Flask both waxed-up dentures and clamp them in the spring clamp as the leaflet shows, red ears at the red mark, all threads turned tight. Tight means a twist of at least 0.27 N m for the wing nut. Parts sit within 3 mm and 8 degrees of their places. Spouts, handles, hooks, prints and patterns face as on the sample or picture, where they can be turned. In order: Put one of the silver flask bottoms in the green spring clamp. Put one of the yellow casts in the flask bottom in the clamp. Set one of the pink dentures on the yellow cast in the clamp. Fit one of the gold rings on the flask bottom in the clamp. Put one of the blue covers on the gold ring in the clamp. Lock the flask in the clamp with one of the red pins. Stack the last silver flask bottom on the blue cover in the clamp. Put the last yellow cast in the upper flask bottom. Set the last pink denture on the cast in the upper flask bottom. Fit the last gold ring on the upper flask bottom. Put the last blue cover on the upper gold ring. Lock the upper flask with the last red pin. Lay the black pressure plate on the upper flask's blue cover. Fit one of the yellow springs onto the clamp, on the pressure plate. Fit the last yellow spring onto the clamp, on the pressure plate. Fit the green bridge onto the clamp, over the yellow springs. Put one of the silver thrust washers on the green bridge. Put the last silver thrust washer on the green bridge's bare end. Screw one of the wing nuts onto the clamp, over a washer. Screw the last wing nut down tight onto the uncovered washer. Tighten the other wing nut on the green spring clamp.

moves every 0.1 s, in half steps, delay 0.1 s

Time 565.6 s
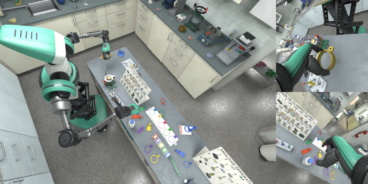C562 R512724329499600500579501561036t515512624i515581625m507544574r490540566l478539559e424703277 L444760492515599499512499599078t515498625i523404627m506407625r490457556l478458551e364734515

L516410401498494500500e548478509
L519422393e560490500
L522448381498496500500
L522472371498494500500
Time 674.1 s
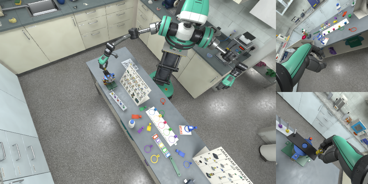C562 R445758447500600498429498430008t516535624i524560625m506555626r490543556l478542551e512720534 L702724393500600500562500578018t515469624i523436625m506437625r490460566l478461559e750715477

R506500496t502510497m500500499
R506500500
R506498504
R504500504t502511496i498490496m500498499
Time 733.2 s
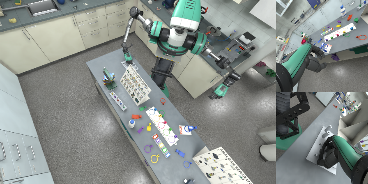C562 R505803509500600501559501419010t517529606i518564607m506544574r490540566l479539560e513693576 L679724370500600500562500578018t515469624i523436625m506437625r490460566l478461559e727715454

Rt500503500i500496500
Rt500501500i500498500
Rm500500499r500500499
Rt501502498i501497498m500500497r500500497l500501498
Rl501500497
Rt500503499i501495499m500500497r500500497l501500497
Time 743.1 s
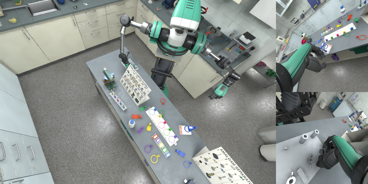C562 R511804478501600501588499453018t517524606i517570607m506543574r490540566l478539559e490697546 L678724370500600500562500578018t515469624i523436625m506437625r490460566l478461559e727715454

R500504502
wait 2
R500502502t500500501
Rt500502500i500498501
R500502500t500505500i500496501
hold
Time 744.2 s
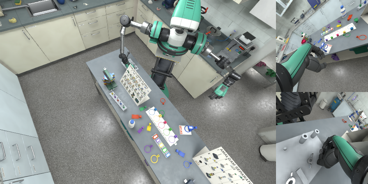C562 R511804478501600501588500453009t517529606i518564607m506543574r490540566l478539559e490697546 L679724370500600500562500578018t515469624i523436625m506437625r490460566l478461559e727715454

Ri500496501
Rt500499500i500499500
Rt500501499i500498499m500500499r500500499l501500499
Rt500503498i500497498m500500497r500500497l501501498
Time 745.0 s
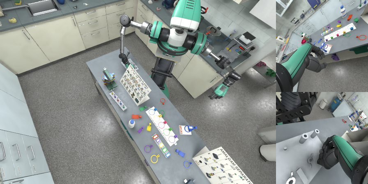C562 R511803478501600500588500453008t518530606i518563607m506543570r490540562l479539556e490697546 L679724370500600500562500578018t515469624i523436625m506437625r490460566l478461559e727715454

R500500502t500505498i501493498m500500497r500500497l500501498
R500490502
R496476502500502500500t500506498i501493497m500500497r500501497l500501498
R484460499500510500500
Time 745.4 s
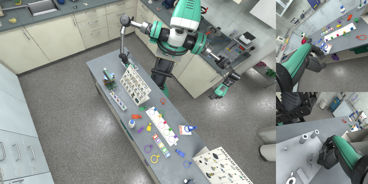C562 R511802478501600501588500453008t518530606i518563608m506543567r490540559l479540554e491697547 L678724370500600500562500578018t515469624i523436625m506437625r490460566l478461559e727715454

R468448498500520500500
R444446496500534500500m500501498r500501498l500501498
R424444493500546500500
R413440480500552500500
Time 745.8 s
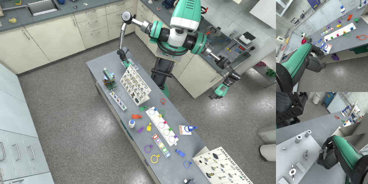C562 R500791478501600501575500434008t517530607i518562608m506544564r490541556l478542551e495692555 L679724370500600500562500578018t515469624i523436625m506437625r490460566l478461559e727715454

R412432464500552500500t501506497m500501499r499502499
R426426443500546500500
R441424426500538500500
R457424413500530500500
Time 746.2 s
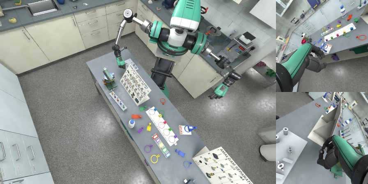C562 R485776467501600501550500413008t518530607i518562608m506545563r490543556l478542551e496690556 L678724370500600500562500578018t515469624i523436625m506437625r490460566l478461559e727715454

R464426409500524500500e478512465
R466426408498522500500
R466426408498522500500
R464430405500520500500
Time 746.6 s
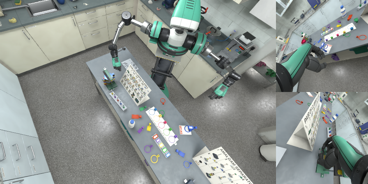C562 R477761448501600500534500406008t518530607i518562608m506545563r490543556l478542551e491693547 L678724370500600500562500578018t515469624i523436625m506437625r490460566l478461559e727715454

R458436405500516502500
R452446407500512502500
R450458413
R457484427
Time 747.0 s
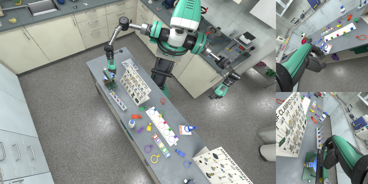C562 R469750431501600501526500403008t518530607i518562608m506545563r490543556l478542551e487697535 L679724370500600500562500578018t515469624i523436625m506437625r490460566l478461559e727715454

R465506446
R480520471
R493522490
R500516502
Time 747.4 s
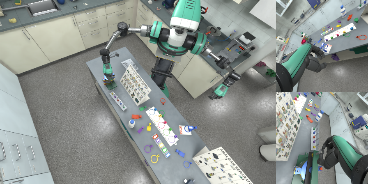C562 R463752421501600501526501403008t518530607i518562608m506545563r490543556l478542551e485701521 L678724369500600500562500578018t515469624i523436625m506437625r490460566l478461559e727715454

hold
R500500500
hold
hold
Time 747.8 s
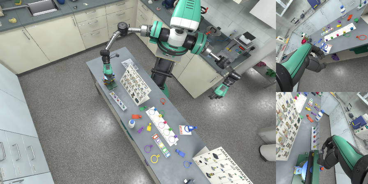C562 R463753421500600500526500403008t518530607i518562608m506545563r490543556l478542551e485701521 L679724370500600500562500578018t515469624i523436625m506437625r490460566l478461559e727715454

hold
R500500500500500494500
R498502500499500488500
R498502500499500486500
R498502500501500486500
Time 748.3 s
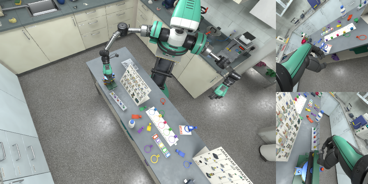C562 R463753421506600500526499403008t518530607i518562608m506545563r490543556l478542551e485702520 L679724370500600500562500578018t515469624i523436625m506437625r490460566l478461559e727715454

R498502498501500486500
R498504498501500490500
R498502500500500494500
hold
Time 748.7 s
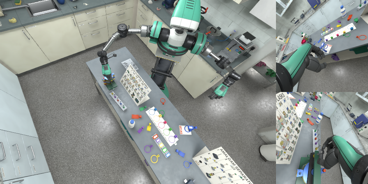C562 R463754420513599501526497403008t518530607i518562608m506545563r490543556l478542551e485703518 L678724370500600500562500578018t515469624i523436625m506437625r490460566l478461559e727715454

hold
hold
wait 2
R500504500
R502508500
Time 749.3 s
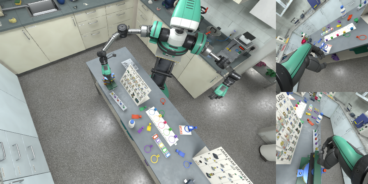C562 R463754420515599501526497403008t518530607i518562608m506545563r490543556l478542551e485703517 L678724370500600500562500578018t515469624i523436625m506437625r490460566l478461559e727715454

R502512500
R500512500500502502500
R500512500
R500512502
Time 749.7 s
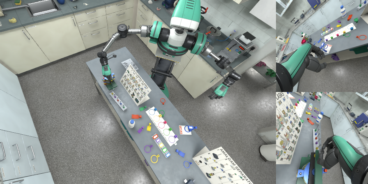C562 R463757420514599501525497403008t518530607i518562608m506545563r490543556l478542551e485703517 L678724370500600500562500578018t515469624i523436625m506437625r490460566l478461559e727715454

R500512502
R500512500
R500512500
R500510500
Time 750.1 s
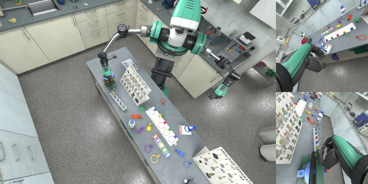C562 R463759421514599501525497403008t518530607i518562608m506545563r490543556l478542551e485704517 L678724370500600500562500578018t515469624i523436625m506437625r490460566l478461559e727715454

R500510500
R502510500
R502512500
R500510500
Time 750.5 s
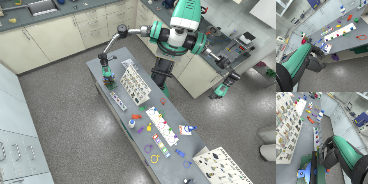C562 R463762421514599501525497403008t518530607i518562608m506545563r490543556l478542551e485704517 L678724370500600500562500578018t515469624i523436625m506437625r490460566l478461559e727715454

hold
hold
R500500500
hold
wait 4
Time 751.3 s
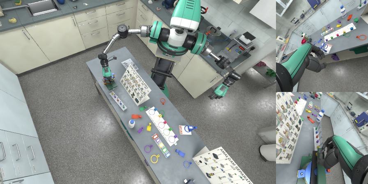C562 R463762421514599501525497403008t518530607i518563608m506545563r490543556l478542551e485704517 L679724370500600500562500578018t515469624i523436625m506437625r490460566l478461559e727715454

Rt500503498i501496498
Rt500501500i500499500
Rt500499500i500501500
Rt500498500i500502500
Rt500497501i500503500
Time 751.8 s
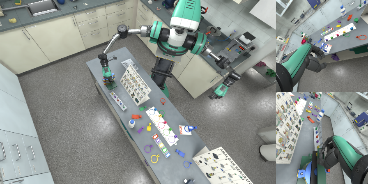C562 R463762421514599501525497403009t518530606i518563608m506545563r490543556l478542551e485704517 L679724370500600500562500578018t515469624i523436625m506437625r490460566l478461559e727715454

Rt499495500i499505500m500499503r500499502l500499501
R500498500m500499507r501496503l501497503
Rt499496500m500498507r500499505l500499504
Rt500499500m500500506r500499504l500499503
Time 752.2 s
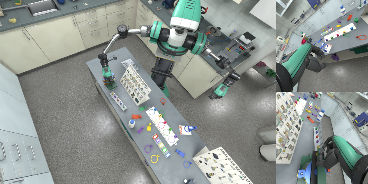C562 R463762421514599501525497403016t517525606i517568608m506543569r490540559l478540553e485704517 L679724370500600500562500578018t515469624i523436625m506437625r490460566l478461559e727715454

Rm500500505r500501505l500501504
Rt500501500l501499504
Rr500501503l501499504
R500490500r500500502
